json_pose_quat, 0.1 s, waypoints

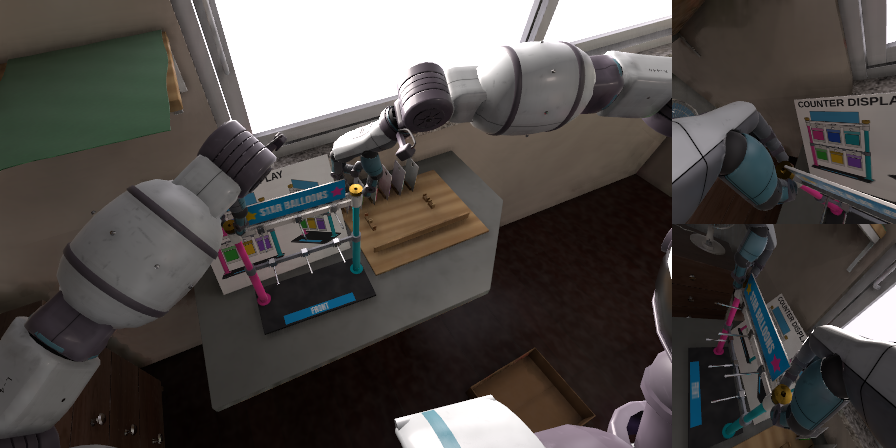R 656 152 340, 0 -1 -100, 56 83 -1, 14, tips 21 33 153, 23 80 155, 8 54 92. L 616 430 342, 0 -1 -100, -60 -80 1, 13, tips 21 -34 153, 24 -81 155, 8 -54 92. Base. Camera 132 279 865, 63 -9 -77, -21 -98 -5
{"right": {"position": [0.656, 0.152, 0.340], "rotation": [0.003, 0.293, 0.956, -0.004], "gripper": 0.014, "thumb": [0.021, 0.033, 0.153], "index": [0.023, 0.080, 0.155], "middle": [0.008, 0.054, 0.092]}, "left": {"position": [0.616, 0.430, 0.342], "rotation": [0.005, 0.948, -0.318, 0.004], "gripper": 0.013, "thumb": [0.021, -0.034, 0.153], "index": [0.024, -0.081, 0.155], "middle": [0.008, -0.054, 0.092]}, "base": [0.000, 0.000, 0.000]}

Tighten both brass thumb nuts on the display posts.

{"right": {"position": [0.656, 0.153, 0.341], "rotation": [0.000, 0.317, 0.949, -0.002], "gripper": 0.000, "thumb": [0.022, 0.040, 0.152], "index": [0.024, 0.073, 0.153], "middle": [0.009, 0.055, 0.091]}, "left": {"position": [0.615, 0.431, 0.343], "rotation": [0.002, 0.941, -0.340, -0.002], "gripper": 0.000, "thumb": [0.022, -0.040, 0.152], "index": [0.024, -0.075, 0.154], "middle": [0.009, -0.054, 0.091]}, "base": [0.000, 0.000, 0.001]}
